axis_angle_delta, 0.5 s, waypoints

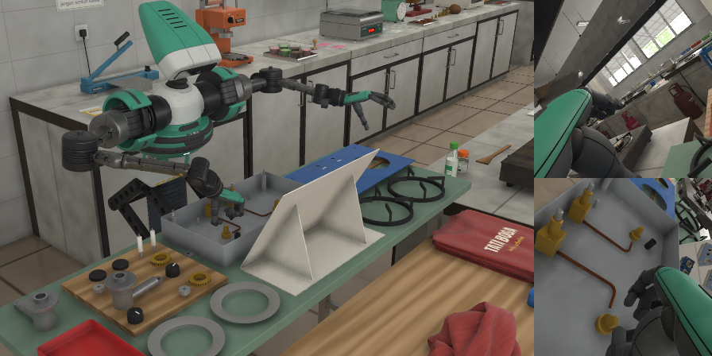R 482 -203 58, 0 -1 -100, 8 100 -1, 16, tips 17 25 107, 17 68 108, 6 44 74, -10 40 66, -21 39 60. L 556 495 223, 64 30 -71, -64 -30 -71, 96, tips 15 12 123, 21 -106 124, 4 -106 125, -13 -107 122, -28 -104 102. Base. Camera 1584 -1305 872, -60 70 -40, 76 65 0

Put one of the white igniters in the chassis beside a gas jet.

right position: 0.0 0.0 0.0; rotation: 0.68 -0.21 0.70 0.5; gripper: 6.9; thumb: -0.1 -3.6 1.6; index: -0.1 3.4 1.7; middle: 0.0 0.0 0.0; ring: 0.0 0.0 0.0; little: 0.0 0.1 -0.1
left position: 0.0 0.0 0.0; rotation: 0.11 0.01 -0.99 0.4; index: 0.0 0.0 0.0; middle: 0.0 0.0 0.0
base: 0.0 -0.1 0.0
